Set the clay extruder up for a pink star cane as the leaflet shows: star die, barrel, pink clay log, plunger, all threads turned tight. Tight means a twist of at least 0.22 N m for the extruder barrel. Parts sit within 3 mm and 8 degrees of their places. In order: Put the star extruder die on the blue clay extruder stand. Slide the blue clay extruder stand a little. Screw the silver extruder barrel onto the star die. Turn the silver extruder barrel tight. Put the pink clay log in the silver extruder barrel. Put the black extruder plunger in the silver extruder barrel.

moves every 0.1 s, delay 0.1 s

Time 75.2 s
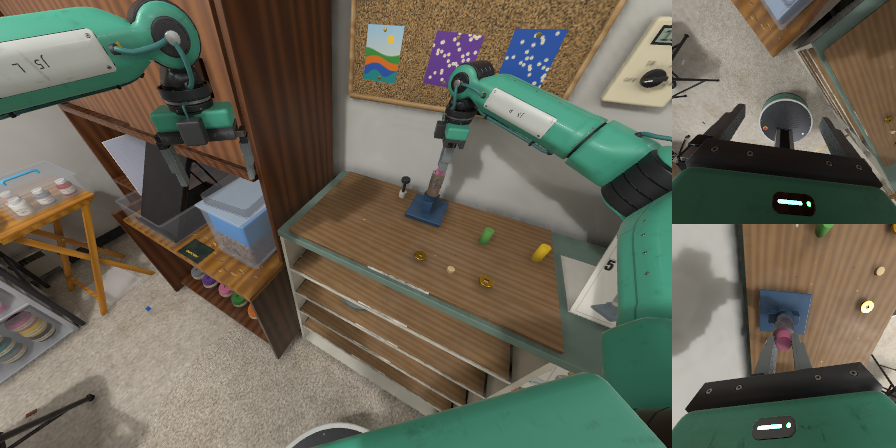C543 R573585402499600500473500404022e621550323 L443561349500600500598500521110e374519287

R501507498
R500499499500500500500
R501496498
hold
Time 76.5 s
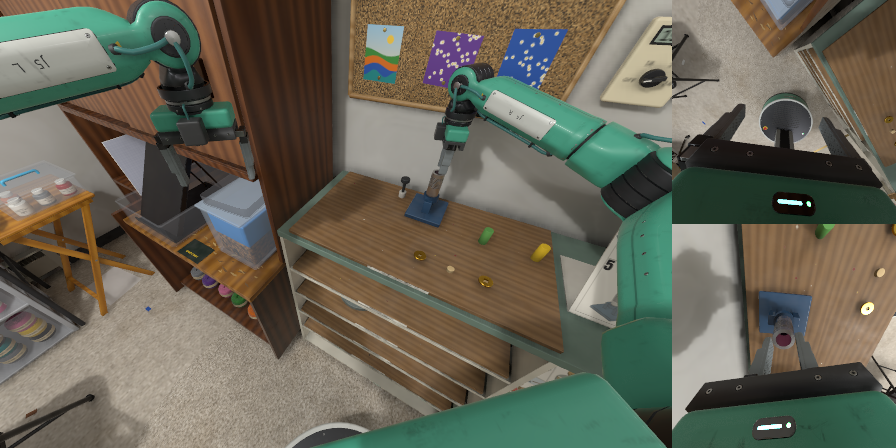C543 R573586402500600500473500404033e621550323 L443561349500600500598500521110e374519287

hold
R499490498500497500500
R497483498500494499521
R491483498500490499500
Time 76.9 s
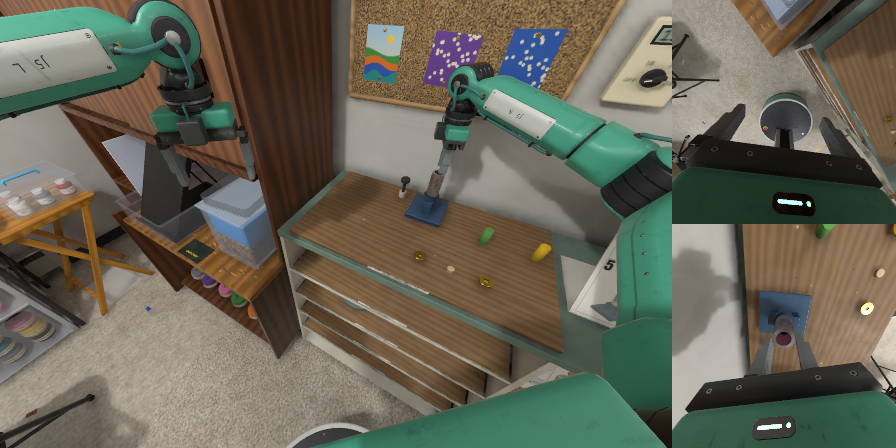C543 R573585402500600500475500403033e621549323 L443561349500600500598500521110e374519287

R483490498500486498500
R475501499500481497500
R470511503500476497500
R473517512500471497500
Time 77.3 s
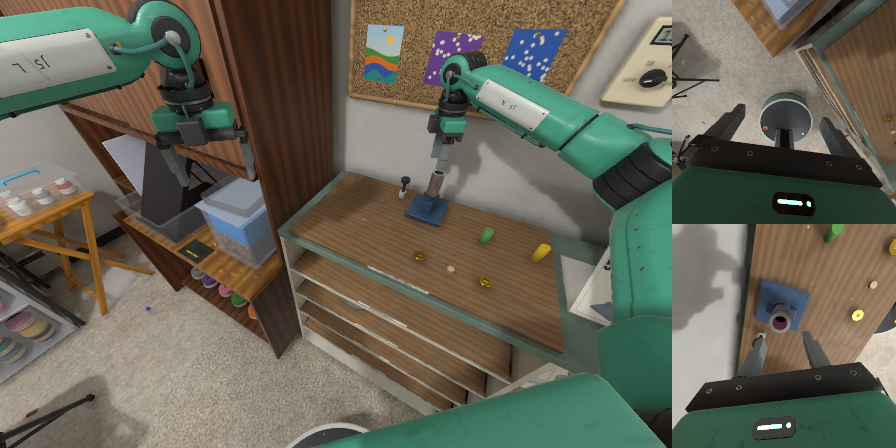C543 R566582402502600500496500400054e617548326 L443561349500600500598500521110e374519287

R479518522500469497500
R486518531501469496500
R492518535502469496500
R496520530502473497500
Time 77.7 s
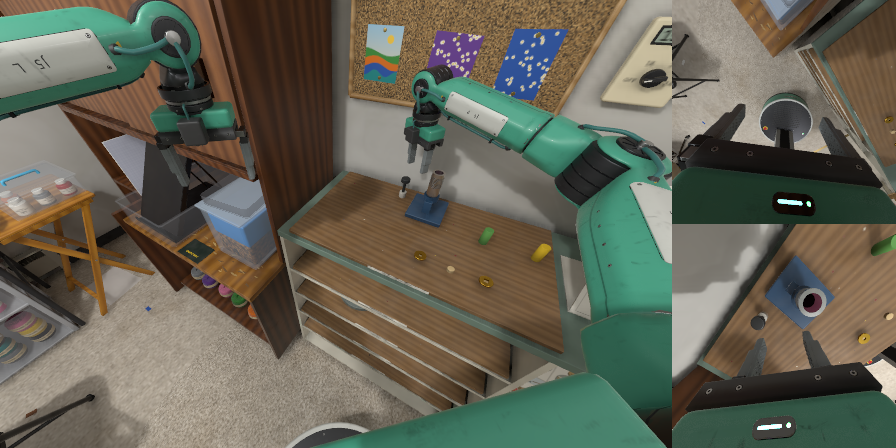C543 R557590411507600503540500408054e606550333 L443561349500600500598500521110e374519287

R498522522502478498500
R499519512502485499500
R500513504501492500500
R500506500
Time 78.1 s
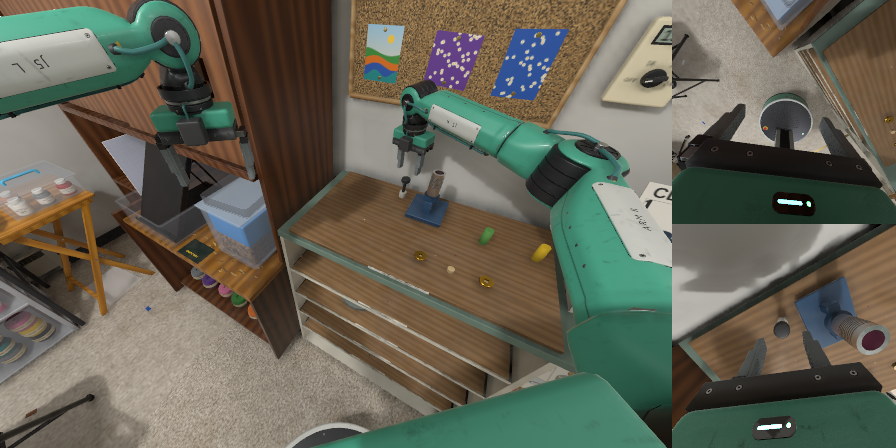C543 R556599422508599508568500427054e599553337 L443561348500600500598500521110e374519287

hold
R499499499
hold
R500500499
R500507500
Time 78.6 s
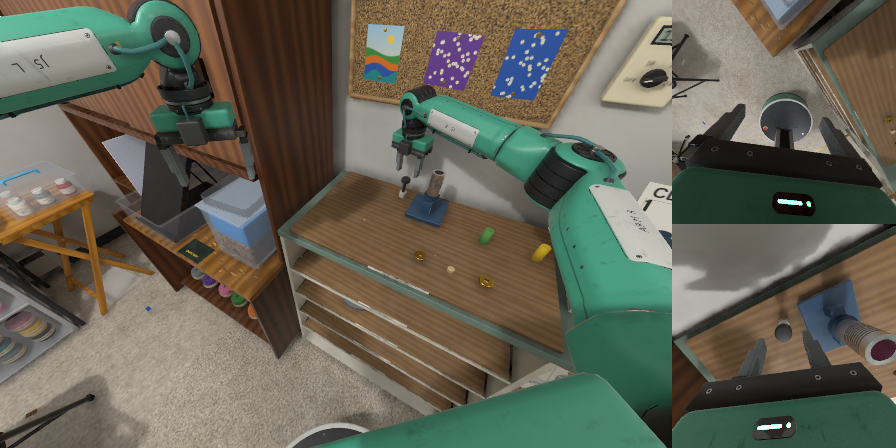C543 R556601422508599508570500429054e599554337 L443561349500600500598500521110e374519287

R501514501
R501518501
R501518500
R500513499
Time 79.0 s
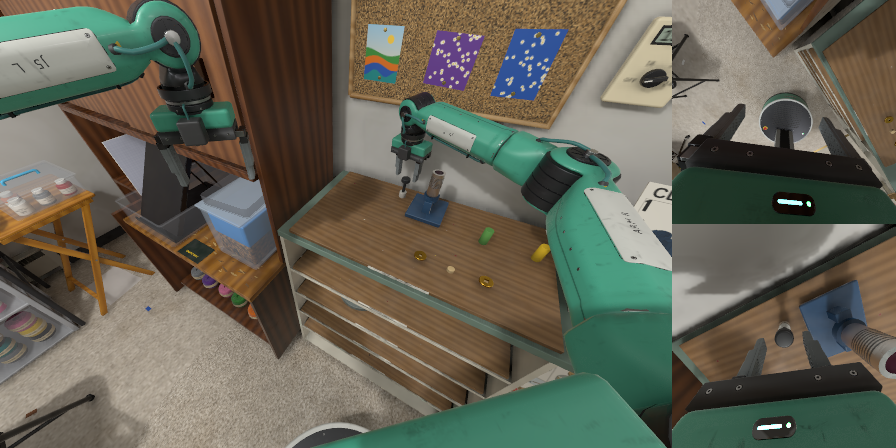C543 R556607423508599508570500428054e599556337 L443561349500600500598500521110e374519287

R500507498
hold
R500500499
R500499499501499500470
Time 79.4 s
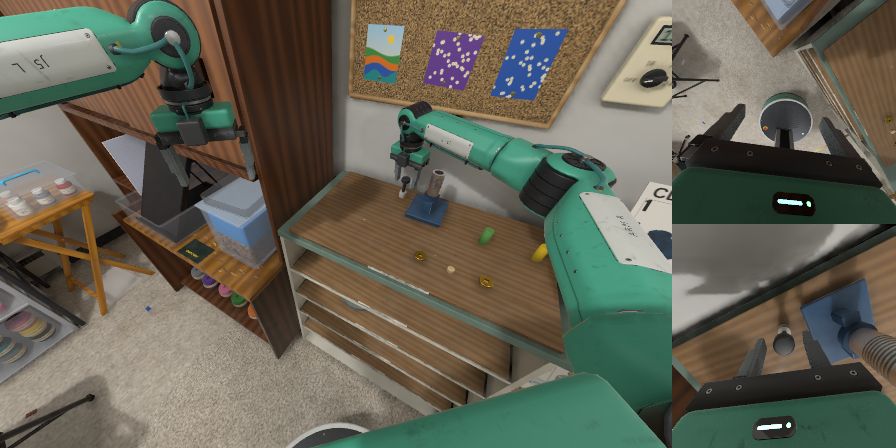C543 R556611423508599508570500428054e599558337 L443561349500600500598500521110e374519287

hold
R500499499500500499500
hold
hold
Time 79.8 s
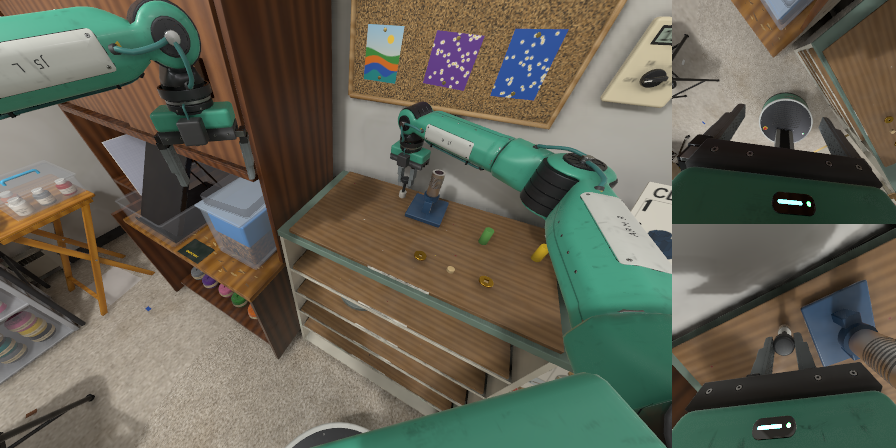C543 R556611423508599508570500429028e599558337 L443561349500600500598500521110e374519287

hold
hold
R500488498
R500476498
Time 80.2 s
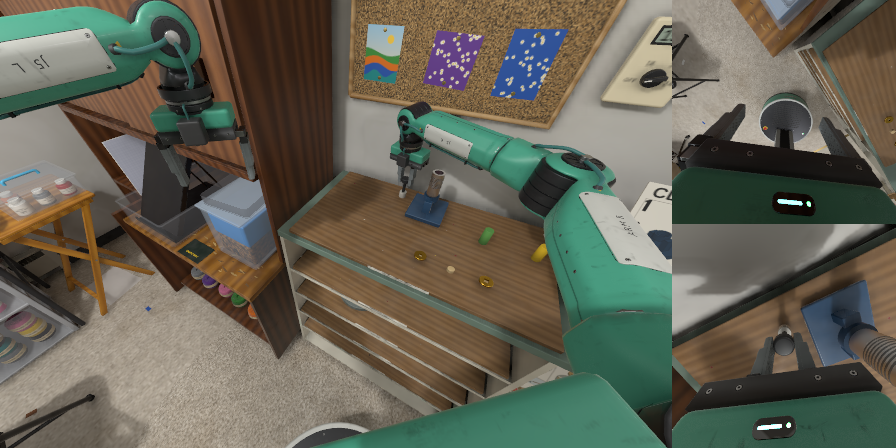C543 R556611423509599508570500429028e599558337 L443561349500600500598500521110e374519287

R500463498
R501453496
R503447493
R507446490
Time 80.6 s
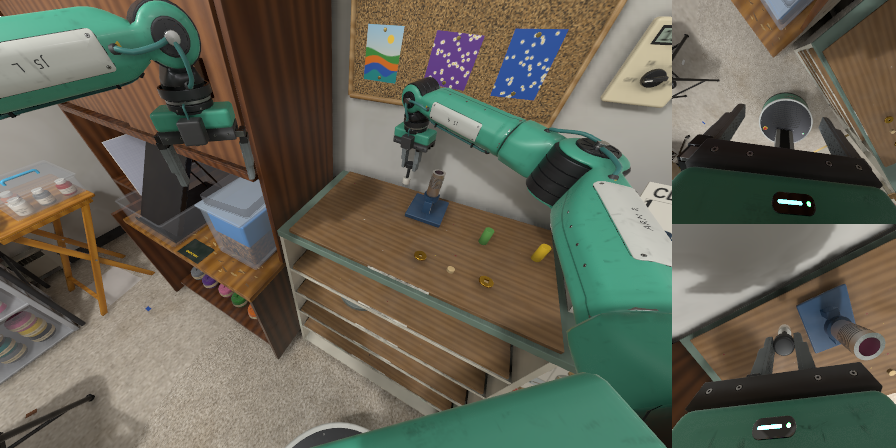C543 R557594422509599509570500429028e599552337 L443561348500600500598500521110e374519287

R511449484
R516453478
R521462472
R524471467499501501500
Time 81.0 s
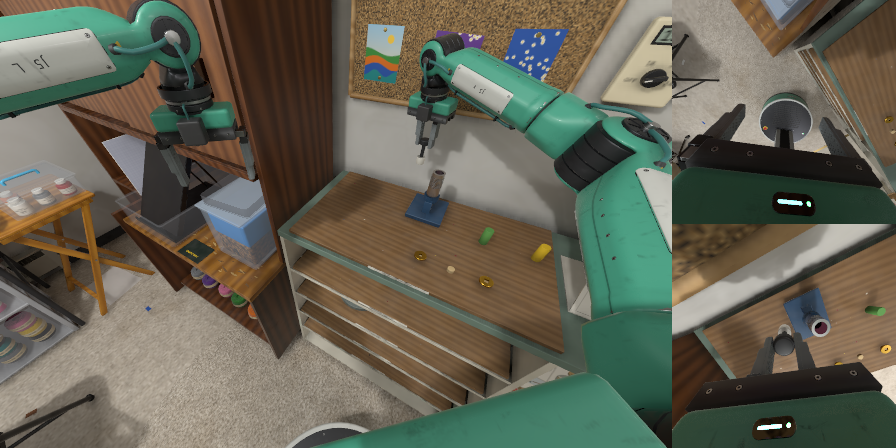C543 R563573415509599509570500429028e604543333 L443561349500600500598500521110e374519287

R523483469e528494481
R519494475e523499484
R511505484
R504511492
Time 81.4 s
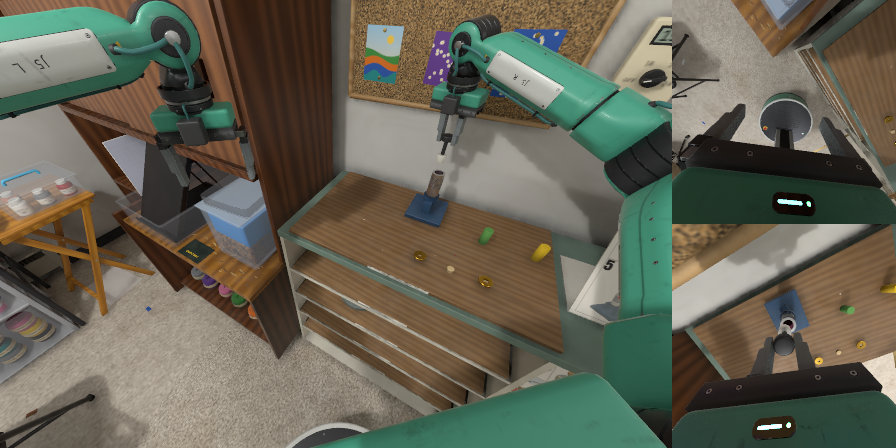C543 R572567404508599508570500429028e617540325 L443561349500600500598500521110e374519287

R500508497
hold
hold
hold
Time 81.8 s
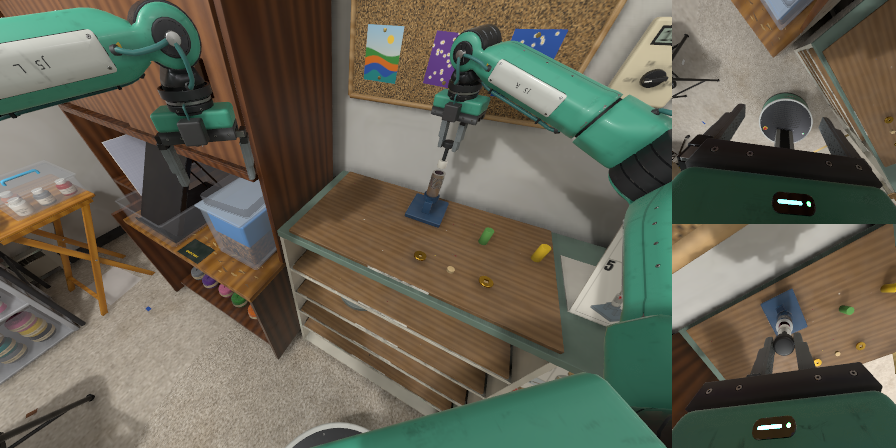C543 R572570403508599508570500428028e619542324 L443562349500600500598500521110e374519287

hold
R499503500
R499507500
R499508499
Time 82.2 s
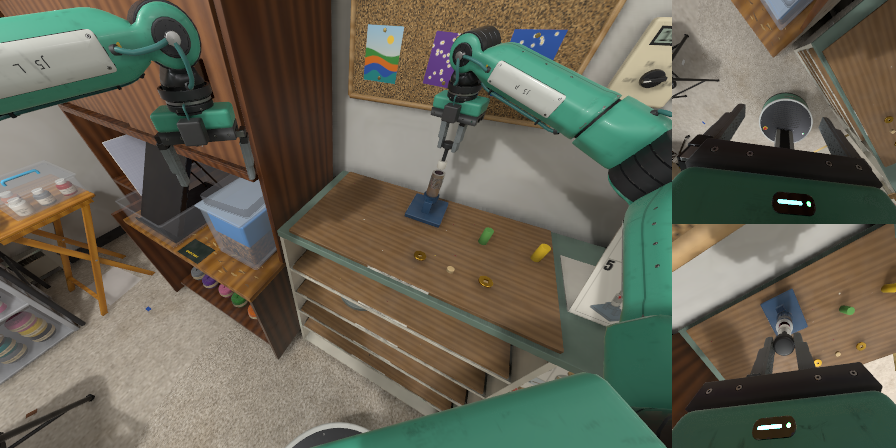C543 R572571403508599508570500428028e619542324 L443561349500600500598500521110e374519287

R500506499
R500503499
R499501499
hold
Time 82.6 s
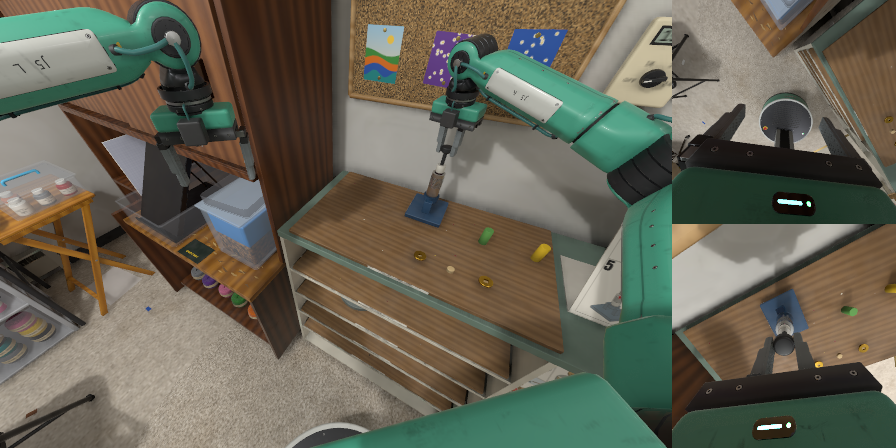C543 R572574403508599508570500428028e619544324 L443561349500600500598500521110e374519287

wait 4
R500498498
hold
hold
R499499498
hold
hold
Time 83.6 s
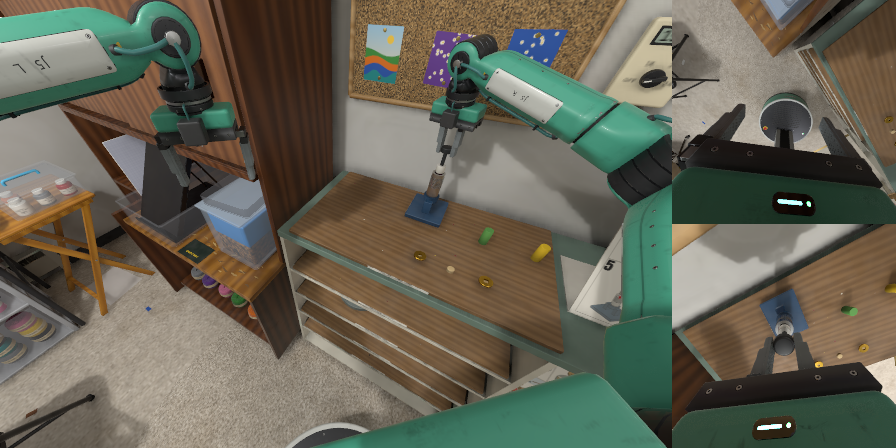C543 R572574403508599508570500428028e620544323 L443561349500600500598500521110e374519287

R499499499
R499500499
R499500499
R499501499
R499501498
